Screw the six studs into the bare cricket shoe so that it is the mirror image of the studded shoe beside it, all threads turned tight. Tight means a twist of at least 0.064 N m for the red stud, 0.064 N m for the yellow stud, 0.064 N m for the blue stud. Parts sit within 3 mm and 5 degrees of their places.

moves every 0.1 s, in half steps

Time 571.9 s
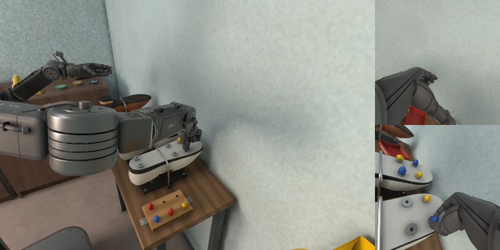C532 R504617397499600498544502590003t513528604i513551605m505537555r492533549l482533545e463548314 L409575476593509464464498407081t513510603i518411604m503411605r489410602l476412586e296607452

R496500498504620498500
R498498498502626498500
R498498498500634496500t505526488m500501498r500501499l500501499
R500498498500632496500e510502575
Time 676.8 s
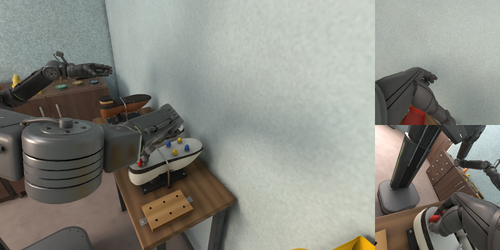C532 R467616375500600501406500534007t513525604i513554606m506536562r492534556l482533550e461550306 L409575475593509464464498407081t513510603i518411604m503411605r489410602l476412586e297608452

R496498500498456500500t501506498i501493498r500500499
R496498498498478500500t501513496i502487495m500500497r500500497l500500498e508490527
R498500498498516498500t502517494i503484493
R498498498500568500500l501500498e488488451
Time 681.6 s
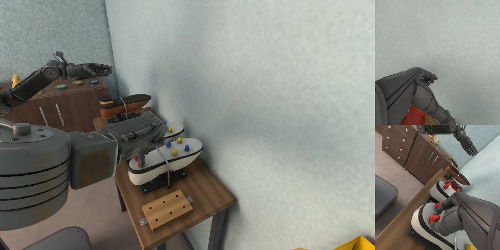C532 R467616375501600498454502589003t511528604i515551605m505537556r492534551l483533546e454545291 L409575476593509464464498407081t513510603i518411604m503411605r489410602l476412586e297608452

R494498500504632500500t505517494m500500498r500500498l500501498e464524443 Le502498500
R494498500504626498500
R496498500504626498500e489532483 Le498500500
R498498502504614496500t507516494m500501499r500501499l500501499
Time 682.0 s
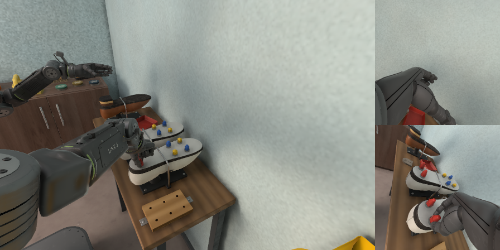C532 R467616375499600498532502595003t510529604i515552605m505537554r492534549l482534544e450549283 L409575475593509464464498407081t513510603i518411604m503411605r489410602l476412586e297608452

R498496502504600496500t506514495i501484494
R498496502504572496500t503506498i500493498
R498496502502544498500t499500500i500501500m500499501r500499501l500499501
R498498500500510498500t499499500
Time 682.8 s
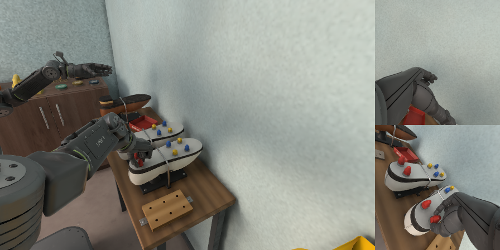C532 R466616375499600498553502585009t510525604i515555606m505536554r492533549l482533544e450551284 L409575475593509464464498407081t513510603i518411604m503411605r489410602l476412586e297608452

R502498498502376500500t502496500i498502500m500500505l500501503
R502496500504374500500i498501500m500500505l500499504
R502494502504366500500m500500505r500500502l500500503
R500494504504358500500m500500502r500501504l501499503e541502565
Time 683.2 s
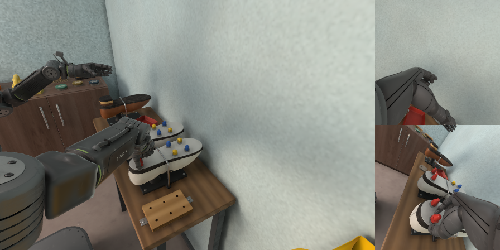C532 R467617374500600497487503599013t512521604i513558606m505536560r492533552l482533548e451550285 L409575475593509464464498407081t513510603i518411604m503411605r489410602l476412586e297608452

R498494506504350502500m500500502r500500502
R496494506504348502500t500503501i499496500r499500502e552504604
R496494504504350504500t501504501i500494500l500500501
R496496502502362502500t501505500i500494500e542490611
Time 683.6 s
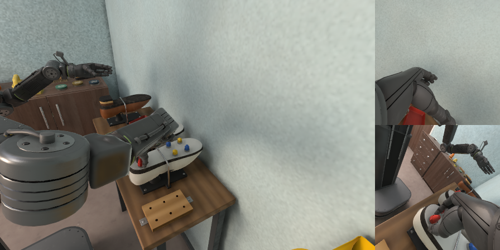C532 R467616375501600500419501559010t512523605i513555606m505536562r491533555l482533550e459551300 L409575475593509464464498407081t513510603i518411604m503411605r489410602l476412586e297608452

R496496500500400502500t500506500i500494500
R496498498500440500500t500504499i500495499e518478558
R496498498498470500500t501510497i502490496m500501499r500501499l500500499
R496498498498494500500t501515494i503484493m500500497r500500497l501500498
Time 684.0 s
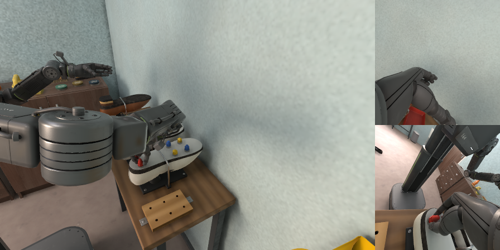C532 R467616376500600500402500519006t513526605i513552606m505536562r491533555l482533550e462548310 L409575476593509464464498407081t513510603i518411604m503411605r489410602l476412586e296607452

R498500498498540500500e494490475 Le502498502
R498498498500590500500t501517494i502485494m500500497r500500498l501500498
R498498496500628498500t502517494m500500497r500500498l501500498
R498498496500646500500r500500498
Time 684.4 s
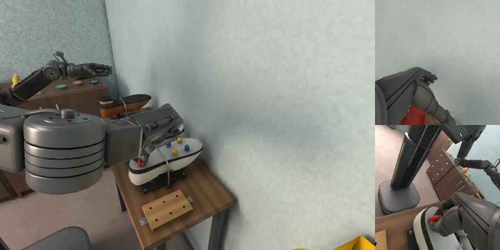C532 R467616376501600499414501550004t512527604i513551605m505537558r491533552l483533547e460547303 L409575476593509464464498407081t513510603i518411604m503411605r489410602l476412586e296607452

R498498498500652500500m500500497r500500498l500500498
R498498498502652500500
R496498498502644500500i503484494m500500498r500500498l500500498
R496498500504636500500t503515495m500500498r500501498
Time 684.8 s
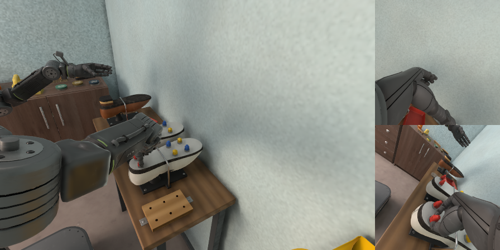C532 R467616375501600497478503598004t512528604i513552605m506537555r492533550l482533545e453547288 L409575476593509464464498407081t513510603i518411604m503411605r489410602l476412586e296607452

R494498500504630500500e475516464 Le502500502
R494498500504626498500
R496496502504618496500m500501499r500501499l500501499
R498496502504598496500
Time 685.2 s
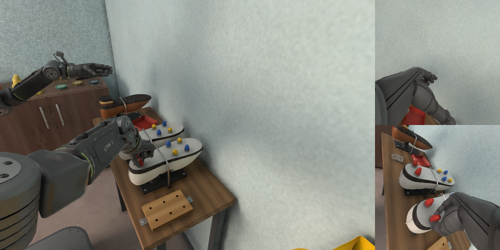C532 R467616375499600498546503589003t511529603i513552605m506537553r492534549l482533544e450550284 L409575475593509464464498407081t513510603i518411604m503411605r489410602l476412586e296607452

R498496502504574496500t503508498i501489497
R498496502504546496500t500502500i500498500m500499500l500499501
R498496502502526498500t499500500i500501500r500499501
R498498500500512498500t500499500i501502500m500499501
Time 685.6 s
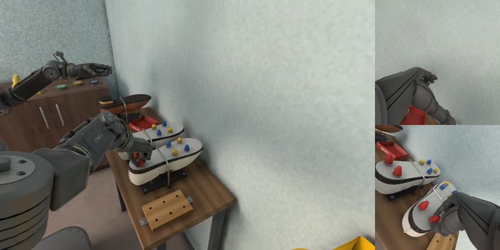C532 R467616375500600500572500569006t510527604i513553606m506537553r492535548l482533544e451551286 L409575475593509464464498407081t513510603i518411604m503411605r489410602l476412586e296607452

Rt500499499i500502499
Rt501498499i500503500
R498498500t501497499i500503500
Rt501498500i500502500
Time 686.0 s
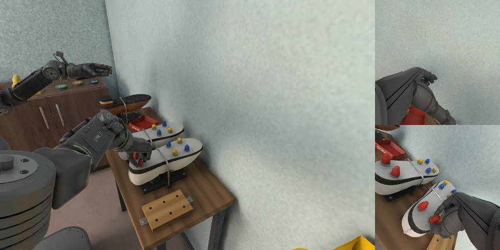C532 R467616375500600500574500568009t511525603i513556605m506536554r492534549l482533545e452551286 L409575475593509464464498407081t513510603i518411604m503411605r489410602l476412586e296607452

R498498500500498500500t501498501m500500502r500500501l501500501
R498500500500464500500t501498501m500500505r500500503
R498500498498420502500t501498501i499501500m500500505r500499503l500501503
R498500498500388502500m500500505l500500503
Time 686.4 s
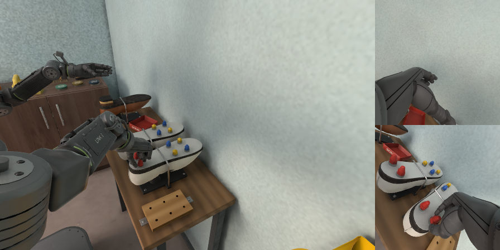C532 R466616376500600499568501574012t512522604i513557605m506536557r492534551l482533546e451551285 L409575476593509464464498407081t513510603i518411604m503411605r489410602l476412586e296607452

R500496498502374500500t501499500m500500504r500500502
R502496500504374500500m500500502r500500502l501499502
R504494502506372498500m500500502l500500502
R502494504506368500500r500500502
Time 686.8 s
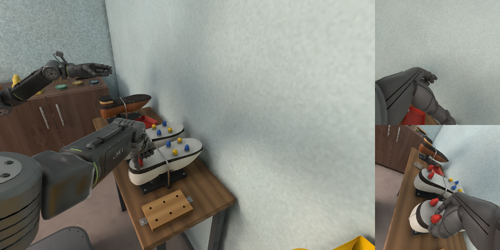C532 R467617375500600497498503600013t513521604i513558605m506536561r492533554l482532549e451550285 L409575475593509464464498407081t513510603i518411604m503411605r489410602l476412586e296607452

R500494504506362500500e541502565
R496494504504358502500r500501501
R496494504504356502500
R496494502502356502500e546504610
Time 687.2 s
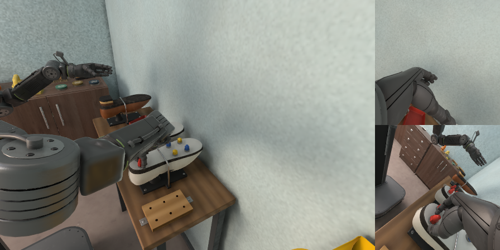C532 R467617375501600499437501578013t513521604i513558605m506536562r492533555l482533550e457550296 L409575475593509464464498407081t513510603i518411604m503411605r489410602l476412586e297608452

R496496502500360502500e541486615
R496498502500372502500e535450623 Le500498502
R498498500498410500500e523442598
R500496498498450500500
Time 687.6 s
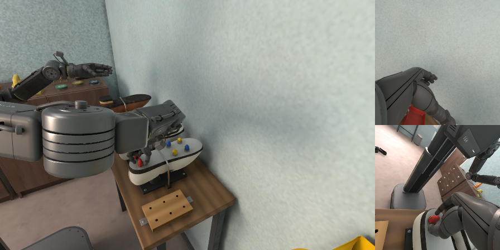C532 R466616376499600501400499509013t513521604i513558605m506536562r492534555l482533550e463546314 L409575475593509464464498407081t513510603i518411604m503411605r489410602l476412586e296608452

R500496496498480498500
Rt500502500i500498500
Rt500504500i500496500
Rt500504500
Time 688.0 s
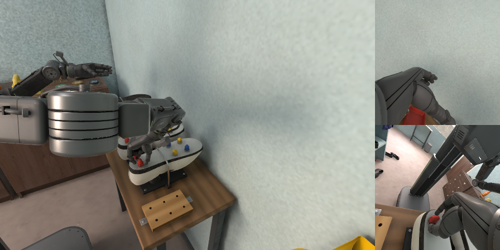C532 R467616375500600500400500500012t513522604i513557605m506536562r492534555l482533550e463543317 L409575475593509464464498407081t513510603i518411604m503411605r489410602l476412586e296607452

Rt500504500i500496500
Rt500503500i500496500
Rt500504500i501496500
Rt500499500i501496500
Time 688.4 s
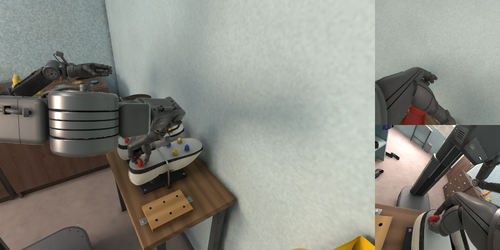C532 R467616375500600500400500500006t513526605i513552606m506536562r492534555l482533550e463543317 L409575475593509464464498407081t513510603i518411604m503411605r489410602l476412586e296607452

Rt500505499i501495499
Rt501516494i502485494m500500498r500500498l501500498
Rt503527488i504476488m500500497
R498500498500508500500t503528487i505474487r500500497
R498500498500546500500i505474487m500500497l501500498
R498498498500590500500m500500497r500500498e485500433
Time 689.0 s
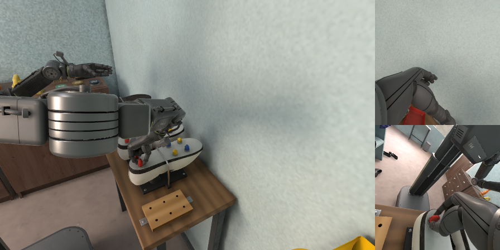C532 R467616375500600500400500506003t512528604i513550605m506536559r492534552l483533548e463543315 L409575476593509464464498407081t513510603i518411604m503411605r489410602l476412586e296607452

R498500498500624500500r500500498l500500498e474508400
R498500498500640500500t505527488m500500497r500500498l500500498
R498500500502646500500
R498500500502646500500m500500497r500500498l500500498e452518390
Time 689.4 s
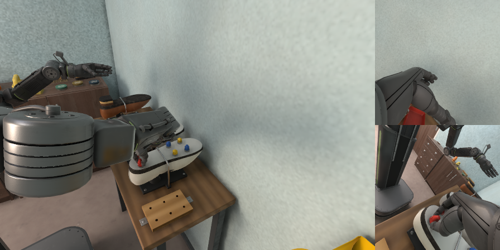C532 R467616375501600499428501569003t511528604i514551605m506536556r492534550l483533545e458544299 L409575475593509464464498407081t513510603i518411604m503411605r489410602l476412586e296608453

R498500498502642500500
R498500498502636500500e458518423
R496500500502630498500t507527488m500501499r499501499l500501499
R496500500504626498500
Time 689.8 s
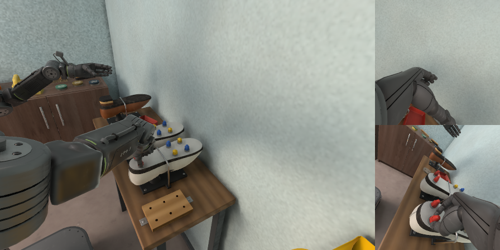C532 R467616375500600497496503600003t511529604i514551605m506536554r492534549l482533544e452547286 L409575476593509464464498407081t513510603i518411604m503411605r489410602l476412586e296608453

R496498500504618498500
R498498500504604498500
R498498500504592498500t508526488r500501499l500501499
R500498498502584496500
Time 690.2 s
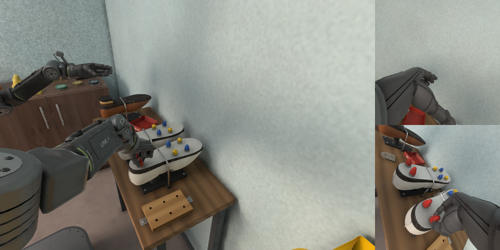C532 R467616375499600499548502588003t510529604i514551605m506537553r491534548l482534543e450548284 L409575475593509464464498407081t513510603i518411604m503411605r489410602l476412586e296608453

R500498498502580496500
R500498496500578498500
R500498496500576498500t510526488r500501499
R498498496500576498500
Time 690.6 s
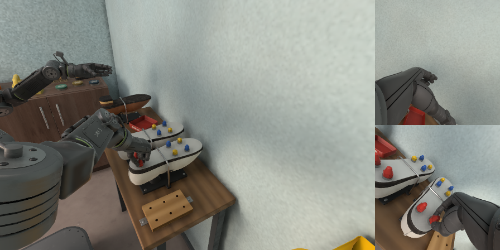C532 R467616375499600500581500559003t509529604i514551605m506537553r491535547l482535543e454550289 L409575476593509464464498407081t513510603i518411604m503411605r489410602l476412586e296608453

R498498494500568498500e530498556
R498498494500550498500t513527487
R498498494498530500500t509517494i501483493
R498498494498516500500t503503499i499497499
